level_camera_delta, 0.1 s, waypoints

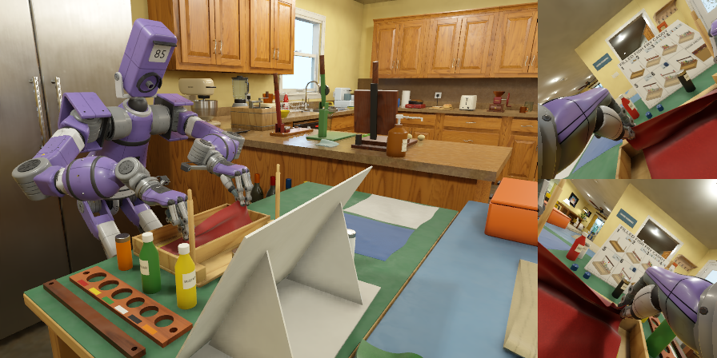R -193 347 787, 39 87 -30, 69 -49 -54, 0, tips 14 40 126, 25 49 125, 6 49 127, -10 43 56. L -69 324 960, 39 87 -30, -69 50 53, 0, tips 15 -40 126, 25 -48 125, 8 -49 127, -10 -43 56. Base. Camera 424, 0 26 97, 100 -1 0

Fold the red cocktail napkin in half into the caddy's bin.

R486508511503500503500t502518494i497493497m500492496r500499501 L481511515500500499500t501484494i497507497m498508495r500501500 B500500500
